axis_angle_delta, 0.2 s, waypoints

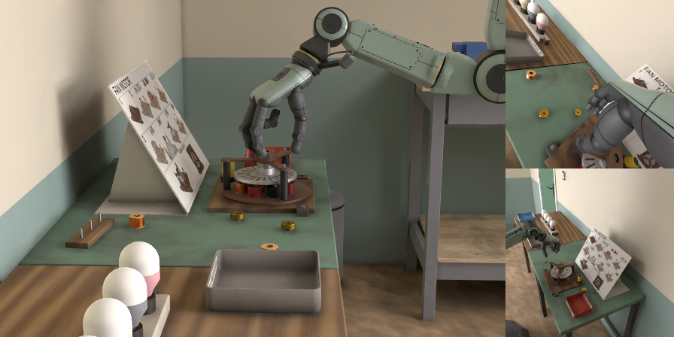R 541 25 141, 0 1 -100, 93 38 0, 56, tips 20 19 149, 31 93 150, 8 94 150, -13 49 80. Base. Camera 529 1663 511, 4 -97 -25, -100 -4 -1

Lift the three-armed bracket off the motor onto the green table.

position: 1.4 -5.5 0.0; rotation: -0.02 0.00 -1.00 21.3; gripper: 5.6; thumb: 0.0 0.0 0.0; index: 0.0 0.0 0.0; middle: 0.0 0.0 0.0; ring: 0.0 0.0 0.0
base: 0.0 0.0 0.0
